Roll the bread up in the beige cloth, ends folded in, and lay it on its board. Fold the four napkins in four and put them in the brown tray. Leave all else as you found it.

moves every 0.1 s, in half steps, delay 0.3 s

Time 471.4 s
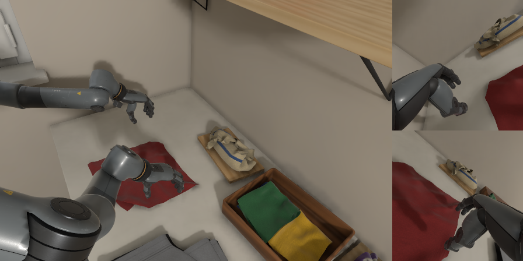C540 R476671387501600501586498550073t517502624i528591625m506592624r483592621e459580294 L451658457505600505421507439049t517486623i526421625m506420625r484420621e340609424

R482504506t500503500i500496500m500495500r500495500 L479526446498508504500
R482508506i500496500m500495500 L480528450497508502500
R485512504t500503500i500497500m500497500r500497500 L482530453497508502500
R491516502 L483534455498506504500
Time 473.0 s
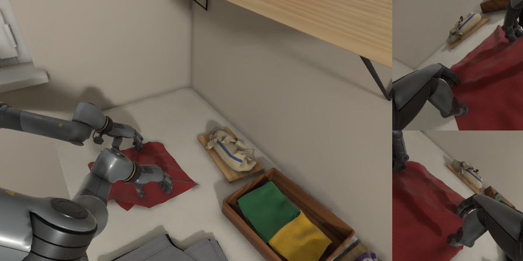C540 R469677388501600501586498552053t517512624i527582625m506582625r484583621e455585296 L442677432500600500414500449054t517488623i527418625m506418625r484418621e333611413

L499508498498498501500
R499508498t501500500
L500510500
hold
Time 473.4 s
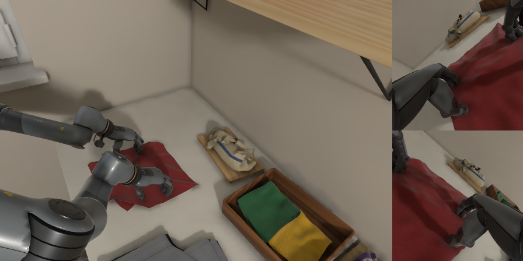C540 R469679388500600500586499552054t516511624i527582625m506582625r484583621e454586297 L443679431501600501414501449054t517488623i527418625m506418625r484418621e334612413

Rt501501500i500499500m500499500r500499500 Lt500498501i500501500m500501501r500501500
R500506500t501504500i500498500r501494500 L499508498t500495500i500502499m500501500r501506500
Rt501510499i500494499m500497499 Lt501489500i500505500m500502500
R502508499t502516498i499491499m500495499r500495500 Lt501484498i499508499m500504499
Rt502517498i499491499m500495499r500496500 L498508501t501483498i499508499m500505499r500503500
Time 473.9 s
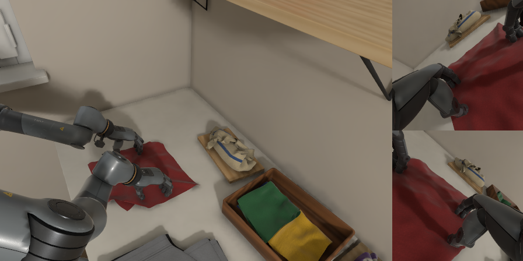C540 R469679388500600500586500552053t516512624i527582625m506582625r484583621e454586297 L443679431501600500414501448054t517489623i527418625m506419624r484418621e334612412

Rt501514498i499493499m500494500r500495500 Lt501486498i499508499m500506499r500504500
R501506502500500497500t500509499i500494500m500494500r501494500 Lt501491499i499507500m500506500r500506500
Rt500506499i500494500m500494500r501494500 L498506501500500500500t501494499i500506500m500506500r501506500
R499506498t500505500i500495500m500495500r500495500 L497508500t500496499i500505499m500505500r500506500
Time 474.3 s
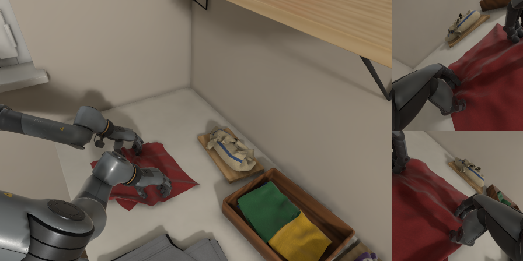C540 R469679388500600500586499552031t518527622i526572624m506577624r485575621e454586297 L443679431501600500414501448031t517473622i526427624m506423624r485424621e334612412

Ri500495500m500495500r500495500 Lt500497500i500504500m500505500r500505500
Rt500501500r500496500 L497508500501500502500t499500500r500504500
R499508498500500500500t500501500i500497500m500497500r500495500 Lt500497500i500504500m500503500r500503500
Rt500499500m500498500 Lm500503500r500503500
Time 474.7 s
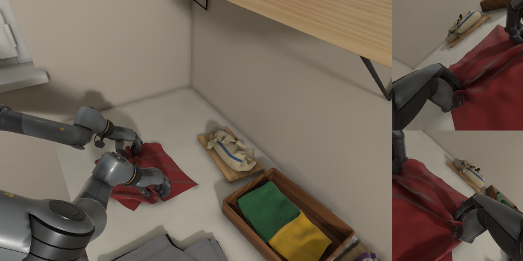C540 R469680389502600501586498552018t518534621i525567624m506570624r485569621e454587297 L443680431502600500414501448018t518466621i525433623m506430623r485431621e334612412

Rt500501500i500498500m500497500r500497500 Lt500494499i500504499m500503500
Rt500501500i500498500 L497510500t500495499i500504500m500503500r500503500
Rt500506499i500496499m500497500r500498500 L497510500500500500500t500495499i500504500m500503500
R499508498500500500500t501507498i500495499m500497499 Lt501495498i500505499m500503500r500503500
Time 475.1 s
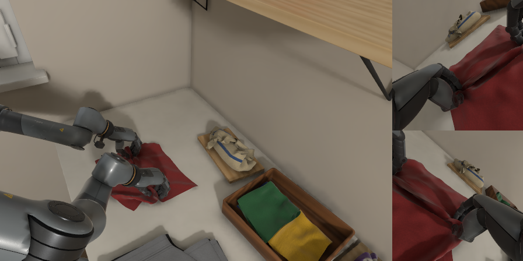C540 R469680389502600501586497552012t518536621i525563623m506566624r486563621e454587296 L443680431502600501414502448011t518463621i525437623m506434623r486435621e334612412

Rr500498500 L496508501t501494499i500505499m500503500r500503500
R500508497t501505499i500496500m500497500r500498500 Lt501495499i500505499
Ri500497500 Lm500502500
R499508498t500503500m500498500r500498500 Lt501495499i499506499m500502500r500502500
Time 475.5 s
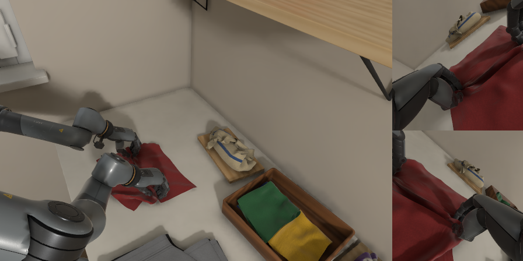C540 R469680389503600502585497552005t518539620i525560623m506563623r486561621e454587296 L443680431503600501414503448005t517460620i525439623m506438623r486438621e334612412

Rt500504499i500497499m500498500r500497500 L498510501501500502500t501495498m500502499
R499510498500500500500i500496499m500498500 Li499507498m500502499r500502500
Rt500504499m500498500 L496510501t501494498m500503499r500502500
R499508498t500505499
